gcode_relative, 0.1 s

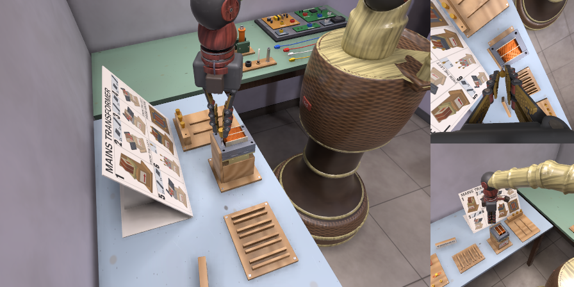R 577 243 233, 1 0 -100, -91 41 -1, 13. Base. Camera 669 705 680, -11 -67 -73, -97 22 -6

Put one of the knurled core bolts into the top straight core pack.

G91 G1 X-0.5 Y0.0 Z-0.1 A0.0 B0.0 C0.0 S7.6
